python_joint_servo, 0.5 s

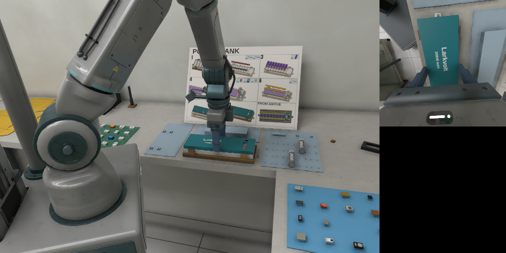R joints -7 35 30 120 -32 32 -92, 423 229 43, 0 1 -100, 47 88 1, 76. Torso joints 525. Base. Camera 221 -528 501, 13 88 -46, 98 -19 -8
arm.servo_j([-0.129, 0.613, 0.521, 2.102, -0.554, 0.559, -1.606])
arm.gripper.move(0.076)
torso.move(0.525)
base.move(0.000, 0.000, 0.000)

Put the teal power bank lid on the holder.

arm.servo_j([-0.150, 0.645, 0.499, 2.092, -0.574, 0.546, -1.589])
arm.gripper.move(0.067)
